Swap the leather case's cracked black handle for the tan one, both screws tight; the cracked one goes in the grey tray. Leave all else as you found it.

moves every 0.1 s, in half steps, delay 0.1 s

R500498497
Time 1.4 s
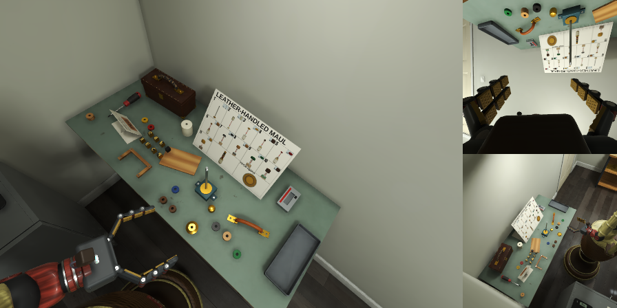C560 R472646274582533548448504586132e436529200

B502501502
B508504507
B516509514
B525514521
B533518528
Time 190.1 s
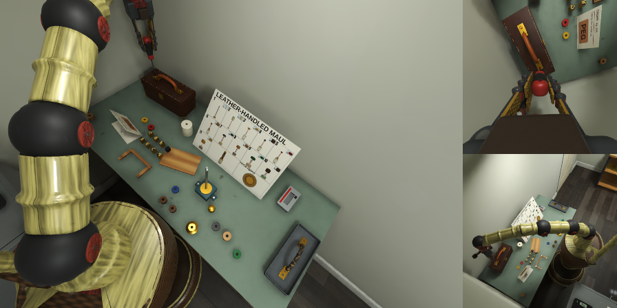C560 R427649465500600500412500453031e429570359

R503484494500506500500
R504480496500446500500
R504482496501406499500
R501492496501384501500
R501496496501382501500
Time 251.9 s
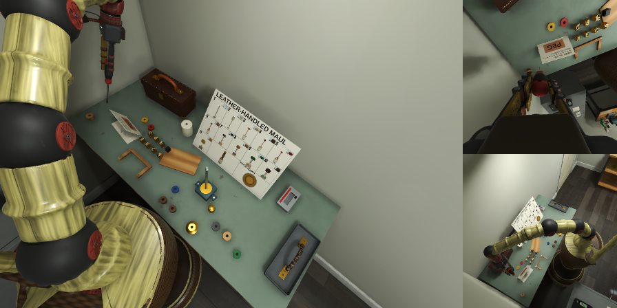C560 R391661432470589467558490419031e421565354

R463594514496458527500
R473592513497466523500
R485574510499478518500
R492556506500486511500
R499532501
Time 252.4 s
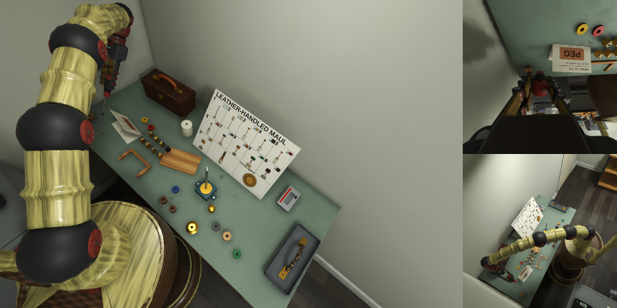C560 R384682436465582455579499438031e419591366

R500516497500498503500
R501502499
R501500499500500500500
hold
R501496496
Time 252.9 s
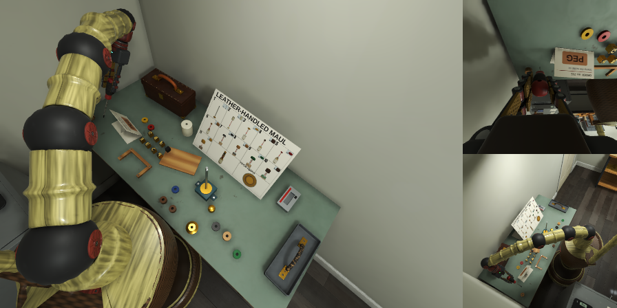C560 R384685436465582454579500439031e419594367

hold
R503496494500500500508
R501500496
R503504497
R506510500503500500500
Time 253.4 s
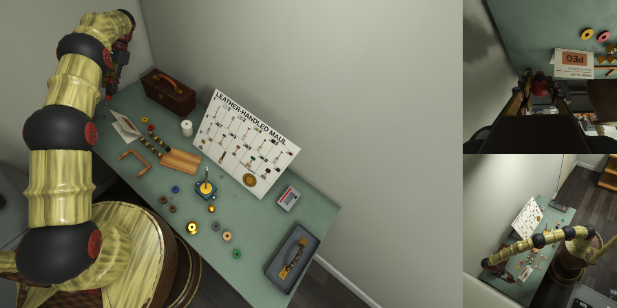C560 R384685436465582454579500439031e419595367

R510516504506500497500
R514522511508500494500
R519526518513500493500
R524534524515500490500
R524538524518500490500
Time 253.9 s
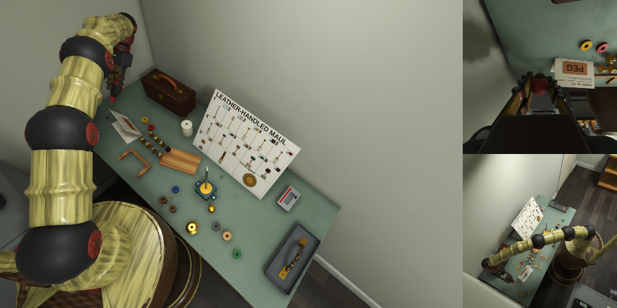C560 R387692440469587461579501439031e419597367

R524538524518500490500
R523540522518500490500
R521542521520500489500
R517544517521500490500
R514542514521500493500
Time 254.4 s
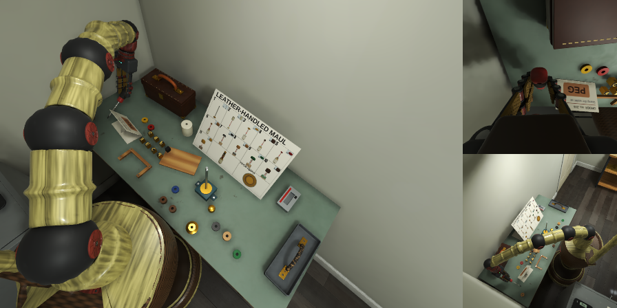C560 R392704447477594475580503439031e419597367

R514542511521500493500
R513540510518502493500
R509534506515502493500
R506528503513500496500
R506518500511500497500
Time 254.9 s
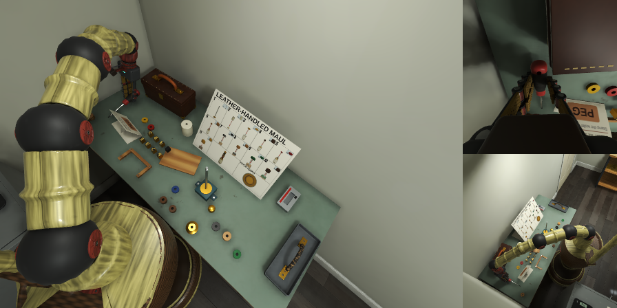C560 R395714450482598488579508440031e418595365

R504510499507500499500
R503502497504500499500
hold
Re499532501
hold
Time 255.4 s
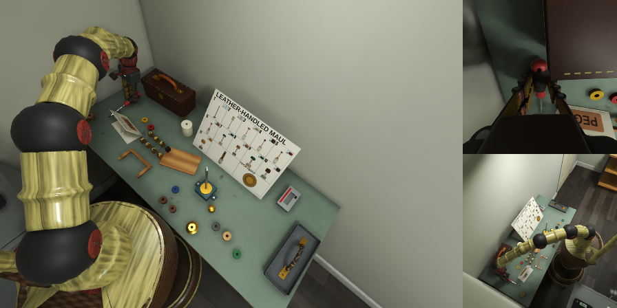C560 R395716450483598491580509440031e418595364

hold
R501494499500500500521
hold
hold
R501496496
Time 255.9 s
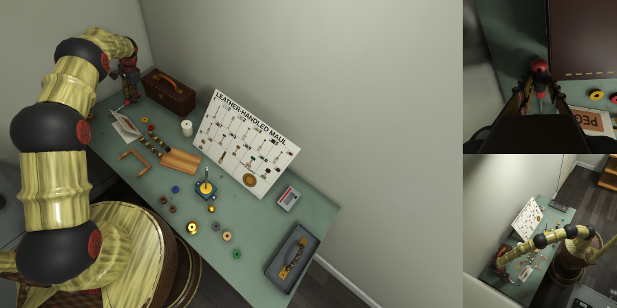C560 R395716450483598491580509440031e418596364

hold
hold
hold
hold
hold
